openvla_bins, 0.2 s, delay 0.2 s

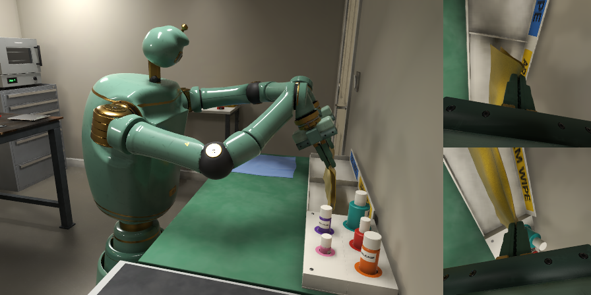R 301 45 908, 48 88 9, 83 -41 -39, 2. L 357 -7 1086, 49 86 10, 82 -42 -38, 2. Base. Camera 1316, 1 -96 -28

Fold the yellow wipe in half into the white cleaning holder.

153 131 121 123 130 115 0 152 130 122 126 130 115 1 128 128 128
